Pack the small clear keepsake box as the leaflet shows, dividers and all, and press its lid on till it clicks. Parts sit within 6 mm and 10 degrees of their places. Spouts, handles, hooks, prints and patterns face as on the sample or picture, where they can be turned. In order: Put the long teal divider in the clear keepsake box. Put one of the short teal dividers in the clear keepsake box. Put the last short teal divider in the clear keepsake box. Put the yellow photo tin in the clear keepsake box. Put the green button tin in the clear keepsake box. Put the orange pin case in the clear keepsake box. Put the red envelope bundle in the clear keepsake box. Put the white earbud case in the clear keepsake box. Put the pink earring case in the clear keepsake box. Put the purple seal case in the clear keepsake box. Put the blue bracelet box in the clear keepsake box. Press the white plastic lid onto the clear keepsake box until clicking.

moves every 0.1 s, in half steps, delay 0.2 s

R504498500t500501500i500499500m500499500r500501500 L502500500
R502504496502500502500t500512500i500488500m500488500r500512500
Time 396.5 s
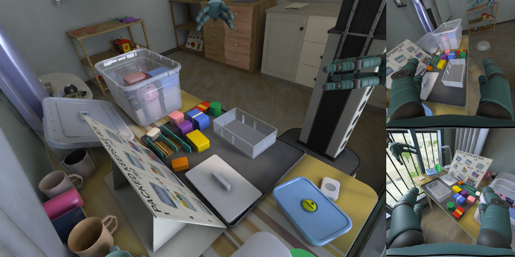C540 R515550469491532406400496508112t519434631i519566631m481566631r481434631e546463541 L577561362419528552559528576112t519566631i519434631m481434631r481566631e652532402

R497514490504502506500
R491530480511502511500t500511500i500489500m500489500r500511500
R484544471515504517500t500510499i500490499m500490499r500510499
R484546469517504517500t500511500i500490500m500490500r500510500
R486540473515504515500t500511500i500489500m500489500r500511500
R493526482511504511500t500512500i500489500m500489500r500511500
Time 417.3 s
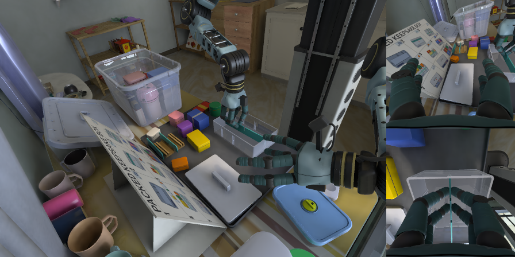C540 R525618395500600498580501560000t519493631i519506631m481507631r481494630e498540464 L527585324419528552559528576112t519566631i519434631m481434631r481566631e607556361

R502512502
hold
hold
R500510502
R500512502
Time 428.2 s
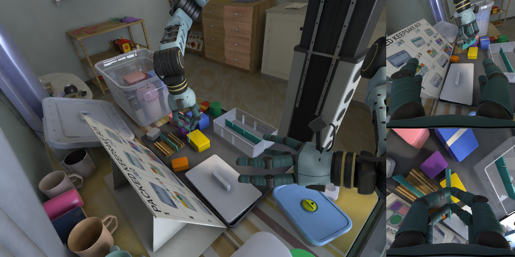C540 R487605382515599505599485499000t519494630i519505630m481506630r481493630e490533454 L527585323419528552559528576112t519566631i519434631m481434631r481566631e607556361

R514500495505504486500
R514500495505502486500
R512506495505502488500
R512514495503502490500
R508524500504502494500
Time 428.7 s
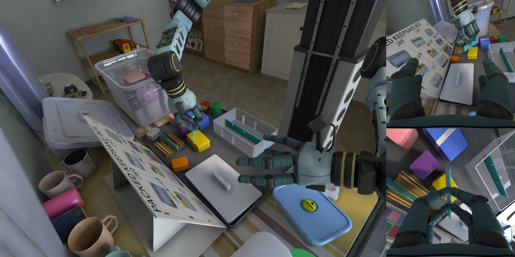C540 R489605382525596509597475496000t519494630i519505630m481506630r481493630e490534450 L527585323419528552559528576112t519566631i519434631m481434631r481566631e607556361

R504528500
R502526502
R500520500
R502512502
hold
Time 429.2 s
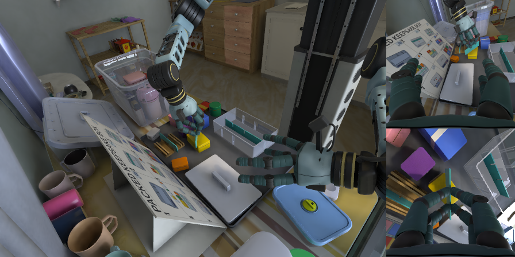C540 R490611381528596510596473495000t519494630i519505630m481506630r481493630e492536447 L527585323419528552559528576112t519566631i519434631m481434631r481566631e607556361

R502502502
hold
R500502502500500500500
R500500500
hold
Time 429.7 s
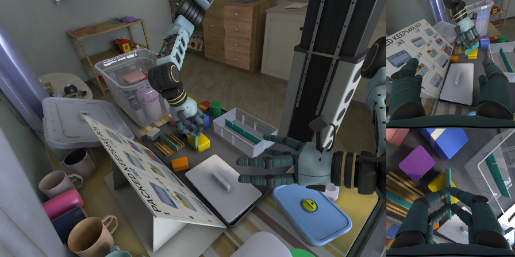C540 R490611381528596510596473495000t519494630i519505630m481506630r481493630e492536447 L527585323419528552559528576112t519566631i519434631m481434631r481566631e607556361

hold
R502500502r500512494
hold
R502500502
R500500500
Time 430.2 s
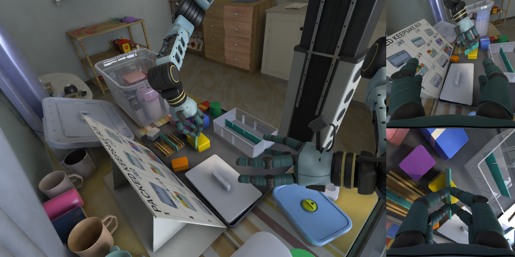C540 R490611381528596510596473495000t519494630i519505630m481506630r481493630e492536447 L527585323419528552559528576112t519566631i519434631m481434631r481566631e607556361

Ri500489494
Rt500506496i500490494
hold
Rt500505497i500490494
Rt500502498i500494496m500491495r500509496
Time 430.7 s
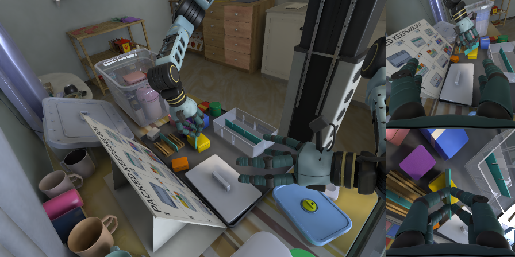C540 R490611381528596510596473495000t519494629i519505629m481506630r481493630e492536447 L527585323419528552559528576112t519566631i519434631m481434631r481566631e607556361

Rt500496501i500503500m500500499r500500499
Rt500490502i500511502m500507501r500493501
Rt500490502i500512502m500508501r500492501
Rt500493502m500508501r500492502
R502498502t500498500i500504501m500504500r500496501
hold
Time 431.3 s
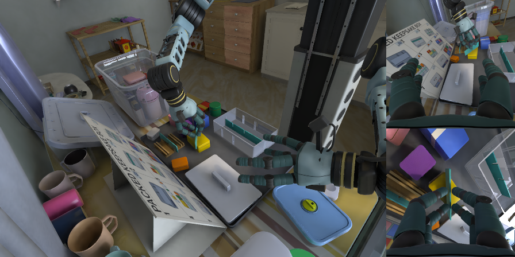C540 R490611381528596510596473495016t519483631i519515631m481514631r481487631e492536447 L527585323419528552559528576112t519566631i519434631m481434631r481566631e607556361

Rt500501500
Rt500501500i500499500
hold
R502502502498500504500t500501500
R504504502497500510500
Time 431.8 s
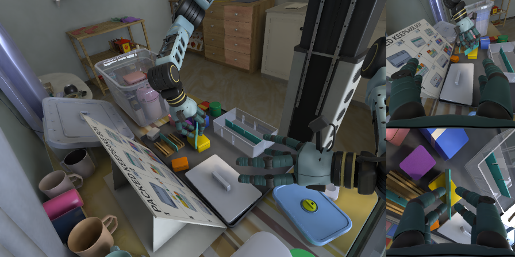C540 R490611381528596510596473495016t519484631i519516631m481515631r481485631e492536447 L527585323419528552559528576112t519566631i519434631m481434631r481566631e607556361

R506506504493500518500t500501500i500499500
R506506504491502525500
R504508504490502529500
R504506502490502529500
R504506502489500527500
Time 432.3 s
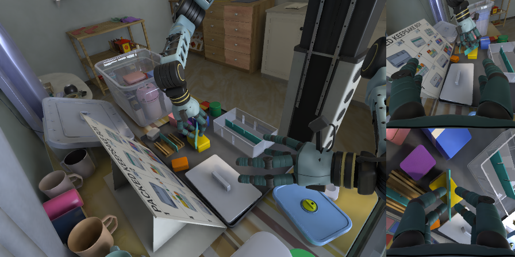C540 R490612381517598506598483495014t519485631i519515631m481515631r481485631e492536451 L527585323419528552559528576112t519566631i519434631m481434631r481566631e607556361

R504504502491500523500
R504502500
hold
R502500500498500502500
hold
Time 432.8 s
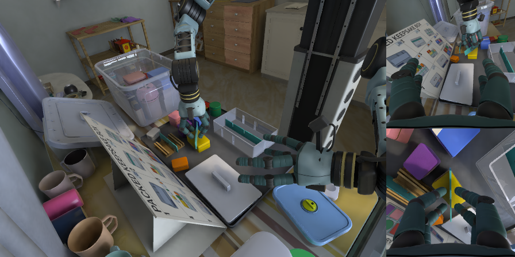C540 R490613381501600500600499496013t519485631i519515631m481515631r481485631e493537455 L527585323419528552559528576112t519566631i519434631m481434631r481566631e607556361

hold
Rt500503500i500496500m500497500r500504500
Rt500505500i500495500m500495500r500506500
Rt500505500i500495500
Rt500505500i500495500m500495500r500506500
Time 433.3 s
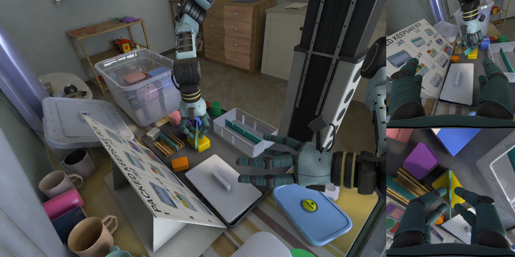C540 R490613381500600499600500496009t519487631i519512631m481513631r481488631e493537455 L527585323419528552559528576112t519566631i519434631m481434631r481566631e607556361

Rt500505500i500495500m500495500r500506500
Rt500505500i500495500m500495500
Rt500501499i500498499m500498499r500503499
Rt500505497i500491495m500491495r500509495
R502500502t500510495i500484491m500484492r500516491
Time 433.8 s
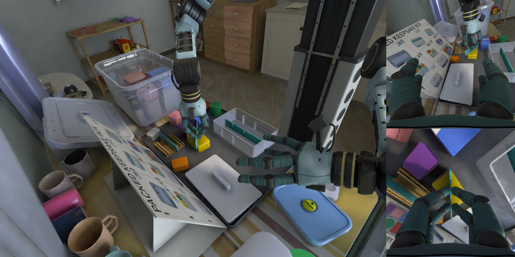C540 R490613381500600499600500496000t519492631i519508632m481509632r481493632e493537455 L527585323419528552559528576112t519566631i519434631m481434631r481566631e607556361

Rt500512494i500481490m500481490r500519489
hold
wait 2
R500486500
R502472500
R508454504500506500500
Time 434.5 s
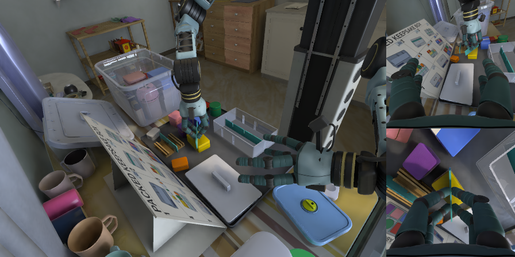C540 R491613381500600500600500496000t519493630i519507630m481508631r481494631e493537455 L527585323419528552559528576112t519566631i519434631m481434631r481566631e607556361

R521448511502514500500
R535454518500526500500
R549470523500534502500
R558484527500542500500
R560492527500544500500
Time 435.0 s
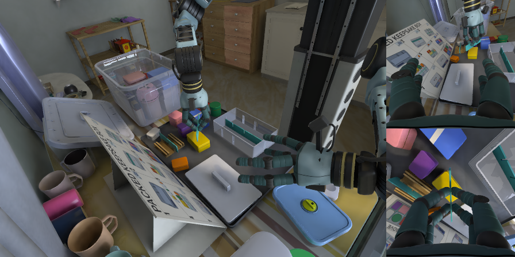C540 R495604383500600499599500483000t519493630i519507630m481508631r481494631e492536459 L527585323419528553559528576112t519566631i519434631m481434631r481566631e607556361

R560492527500544500500
R560492527500544500500
R560492529502544500500
R560492529500544500500
R560492529500544500500
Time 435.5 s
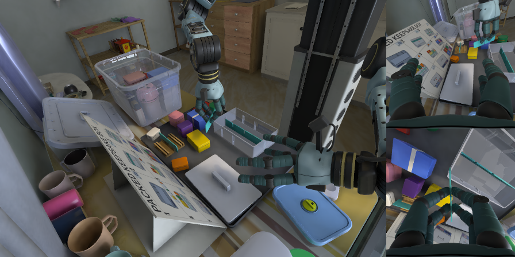C540 R507602389499600499589500455000t519493630i519507630m481508631r481494631e497539465 L527585323419528552559528576112t519566631i519434631m481434631r481566631e607556361

R560492527500544500500
R560496527500544500500
R557502525500540500500
R545516522500532500500
R529528514500520500500
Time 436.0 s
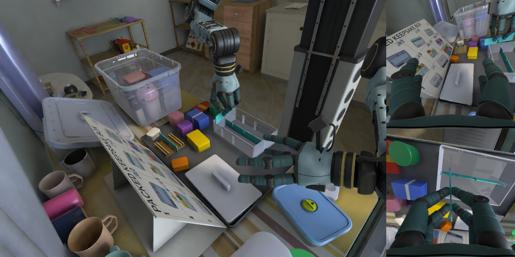C540 R520601395499600499568500427000t519493630i519507630m481508631r481494631e503542469 L527585323419528552559528576112t519566631i519434631m481434631r481566631e607556361

R514526507
R506516504
hold
R502500500
hold
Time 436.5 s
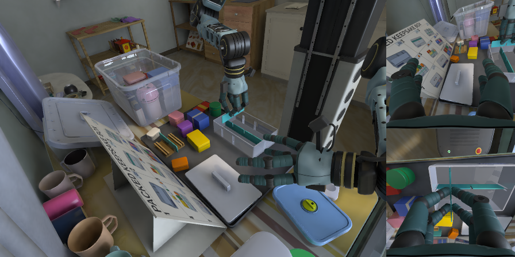C540 R524605397499600500561500421000t519493630i519507630m481508631r481494631e506544470 L527585323419528552559528576112t519566631i519434631m481434631r481566631e607556361

hold
R500502500500502498500
R500508500
R498512500500504498500
R498514500
R500514500
R502514500
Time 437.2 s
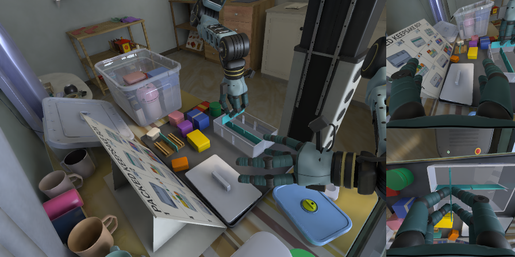C540 R524607396500600500560500420000t519493630i519507630m481508631r481494631e506544470 L527585323419528552559528576112t519566631i519434631m481434631r481566631e607556361

R502514502
R502516502
R500518502
R500520502
R500520502
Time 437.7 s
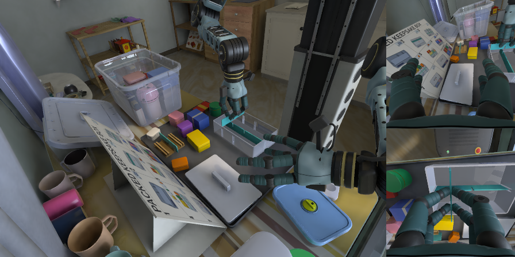C540 R524609396500600500560500420000t519494630i519507630m481508630r481494631e506544470 L527585323419528552559528576112t519566631i519434631m481434631r481566631e606556361

R500520502
R500520502
R500520502
R502520502
R502520502
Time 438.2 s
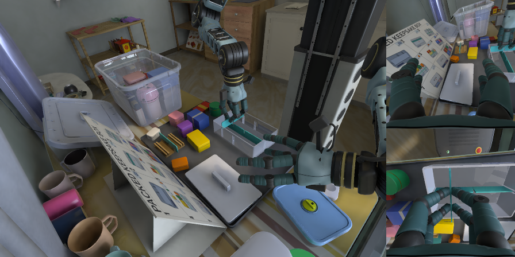C540 R524612396500600499560500420000t519493630i519507630m481507630r481494631e507545470 L527585324419528552559528576112t519566631i519434631m481434631r481566631e606556361

R502520502502500502500
R502520500504500502500
R502520500506500504500
R502520500506500504500
R502518500506500506500
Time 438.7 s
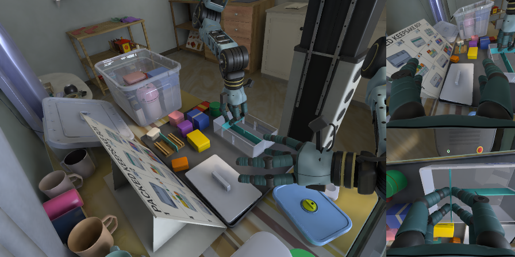C540 R524615396499600501560501420000t519493630i519507630m481507630r481494631e508546468 L527585323419528552559528576112t519566631i519434631m481434631r481566631e606556361

R502518500506500506500
R502518502506500506500
R502520502
R500522502504500502500
R500520502
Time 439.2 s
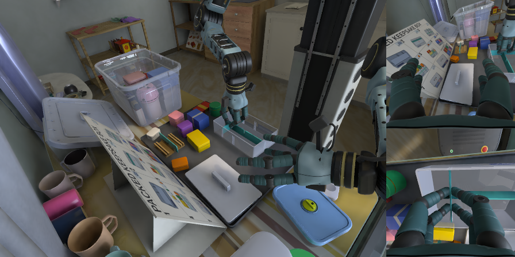C540 R524618396495600505559507420000t519493630i519507630m481507630r481494631e509547466 L527585323419528552559528576112t519566631i519434631m481434631r481566631e606556361

R500516502
hold
hold
hold
R500500500
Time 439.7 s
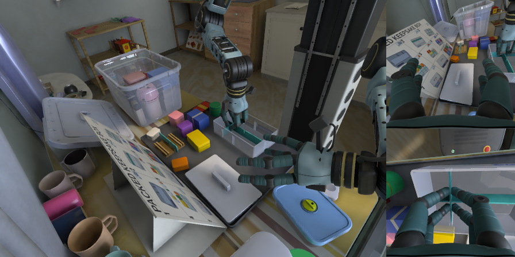C540 R524620396495600506559508420000t519493630i519507630m481507630r481494631e510548465 L527585323419528552559528576112t519566631i519434631m481434631r481566631e606556361

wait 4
R502500502
hold
hold
hold
Rt500507497i500489495m500489495r500511495
Rt500501499i500498499m500498499r500502499
Rt500498500i500502500m500502500r500498500
Rt500496500i500504500m500504500r500496500
R500500500t500495500i500506500m500505500r500493500
Rt500494500i500506500m500506500r500493500
Rt500496500m500504500r500495500
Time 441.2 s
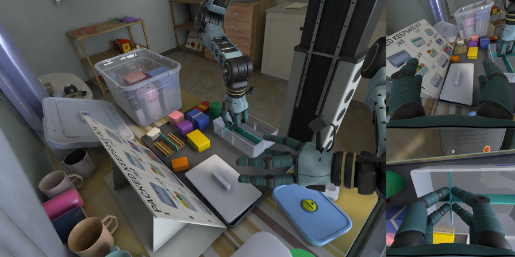C540 R524620396495600506559508420003t519490630i519509631m481510630r481491631e510548465 L527585323419528552559528576112t519566631i519434631m481434631r481566631e607556361

Rr500498500
hold
R502498502
R502496502
R502488502
R502478502
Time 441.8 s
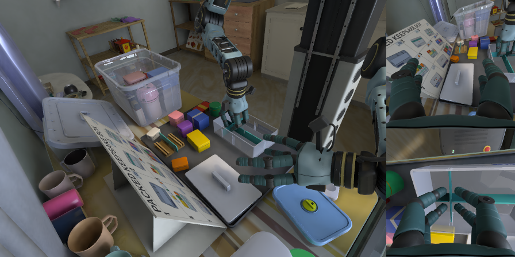C540 R524620396495600506559508420013t519485630i519515631m481515630r481486631e510548465 L527585323419528552559528576112t519566631i519434631m481434631r481566631e607556361

R500470502
R500470500
R500480500
R502490500
hold
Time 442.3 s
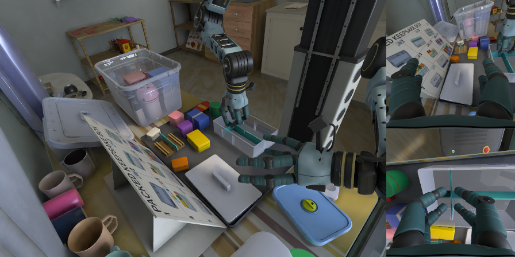C540 R524615396495600506559508420013t519485630i519515631m481515630r481486631e508547466 L527585323419528552559528576112t519566631i519434631m481434631r481566631e607556361

hold
R502482502
R500466502500502500500
R486454497500510500500
R472454494498522500500
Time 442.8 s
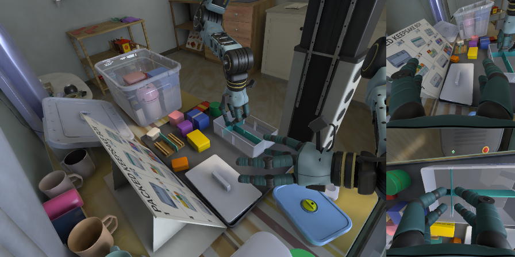C540 R524611396495600506559508420013t519485630i519515631m481515630r481486631e508546466 L527585323419528552559528576112t519566631i519434631m481434631r481566631e607556361

R455470488498534500500
R445486487498540500500
R439500487498544502500
R437504485496546502500
R437504485496546502500
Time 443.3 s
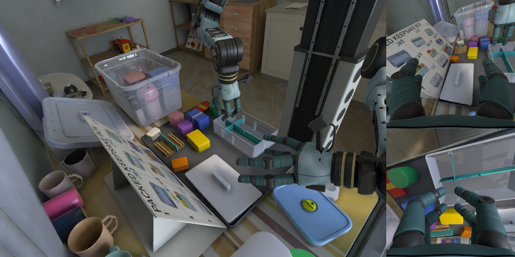C540 R515607394497600506539507408013t519485630i519515631m481515630r481486631e506545466 L527585323419528552559528576112t519566631i519434631m481434631r481566631e607556361

R437504485496546500500
R439504487496546500500
R439504485496546500500
R439504485496544502500
R439502485498544502500
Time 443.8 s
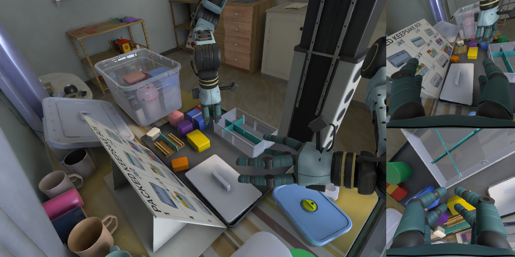C540 R501608391498600505506505400013t519485630i519515631m481515630r481486631e506546464 L527585323419528552559528576112t519566631i519434631m481434631r481566631e607556361

R437502485498544502500
R437504485496546502500
R437504485496546502500
R437504487496546502500
R439502485496546500500
